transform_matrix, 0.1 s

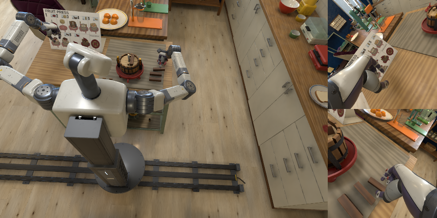R 630 -307 934, -22 23 -95, 94 29 -15, 20, tips 15 23 124, 15 71 126, 7 44 74, -9 40 66, -22 39 59. L 620 400 1122, 0 0 -100, -87 50 0, 16, tips 15 -25 124, 15 -69 126, 6 -44 74, -10 -40 66, -21 -39 59. Base. Camera -428 -269 2023, 51 -6 -86, 2 -100 8
right matrix: -0.243 0.944 -0.224 0.630 0.928 0.294 0.231 -0.307 0.284 -0.152 -0.947 0.934; gripper: 0.020; thumb: 0.015 0.023 0.124; index: 0.015 0.071 0.126; middle: 0.007 0.044 0.074; ring: -0.009 0.040 0.066; little: -0.022 0.039 0.059
left matrix: -0.499 -0.867 0.002 0.620 -0.867 0.499 0.000 0.400 -0.001 -0.002 -1.000 1.122; gripper: 0.016; thumb: 0.015 -0.025 0.124; index: 0.015 -0.069 0.126; middle: 0.006 -0.044 0.074; ring: -0.010 -0.040 0.066; little: -0.021 -0.039 0.059
base: 0.000 0.000 0.000

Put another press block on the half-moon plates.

right matrix: -0.089 0.974 -0.206 0.638 0.961 0.138 0.238 -0.322 0.260 -0.177 -0.949 0.911; thumb: 0.015 0.022 0.124; ring: -0.010 0.040 0.065; little: -0.021 0.039 0.059
left matrix: -0.499 -0.867 0.001 0.620 -0.867 0.499 0.000 0.400 -0.001 -0.001 -1.000 1.122; thumb: 0.014 -0.025 0.124; middle: 0.006 -0.043 0.074; little: -0.021 -0.039 0.060
